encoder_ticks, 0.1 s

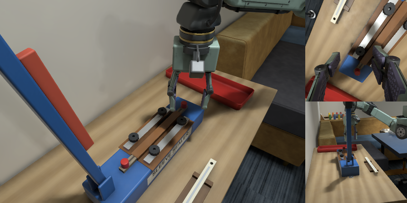R joints 46 114 -69 111 -60 99 -60, 614 112 162, -1 0 -100, 75 67 -1, 60. Torso joints 539. Base. Camera 394 417 461, 58 -51 -63, -67 -74 -2
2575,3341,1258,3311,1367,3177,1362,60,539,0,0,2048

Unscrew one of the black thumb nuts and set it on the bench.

2581,3334,1215,3320,1340,3138,1438,35,539,0,0,2048
